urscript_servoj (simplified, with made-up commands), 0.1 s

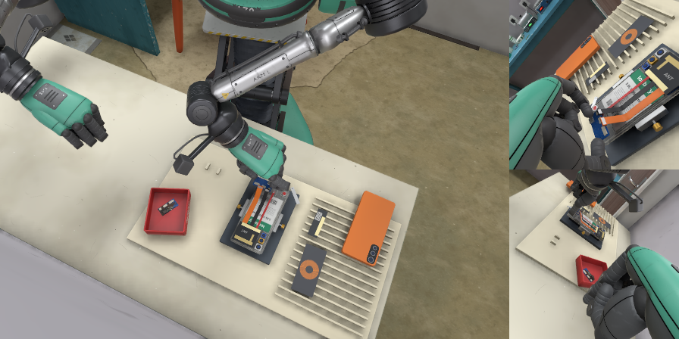R joints 88 64 -57 95 119 -74 -44, 536 -207 128, 5 19 -98, 27 94 20, 0, tips 21 44 80, 18 47 124, 6 44 74, -10 40 67, -23 39 60. L joints 134 11 -124 89 97 -101 135, 540 111 53, -5 12 -99, -32 -94 -10, 17, tips 16 -24 107, 17 -68 108, 7 -44 66, -10 -41 59, -21 -41 53. Torso joints 164. Base. Camera 836 132 720, -43 -6 -90, -18 98 2
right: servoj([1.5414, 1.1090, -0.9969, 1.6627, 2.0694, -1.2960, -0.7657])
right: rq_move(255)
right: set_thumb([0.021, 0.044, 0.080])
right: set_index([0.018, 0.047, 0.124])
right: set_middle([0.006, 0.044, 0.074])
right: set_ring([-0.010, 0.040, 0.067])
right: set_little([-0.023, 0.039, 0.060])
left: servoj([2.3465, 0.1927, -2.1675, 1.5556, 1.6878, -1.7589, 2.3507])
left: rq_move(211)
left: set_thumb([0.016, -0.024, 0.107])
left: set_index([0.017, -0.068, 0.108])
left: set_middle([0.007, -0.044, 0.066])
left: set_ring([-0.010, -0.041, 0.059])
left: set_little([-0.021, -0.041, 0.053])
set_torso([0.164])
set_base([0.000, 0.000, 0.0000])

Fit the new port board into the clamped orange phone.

right: set_thumb([0.021, 0.044, 0.081])
right: set_index([0.017, 0.048, 0.125])
right: set_little([-0.022, 0.039, 0.060])
left: servoj([2.3414, 0.1923, -2.1689, 1.5584, 1.6849, -1.7553, 2.3566])
left: rq_move(250)
left: set_thumb([0.017, -0.028, 0.106])
left: set_index([0.018, -0.063, 0.106])
left: set_little([-0.021, -0.041, 0.054])
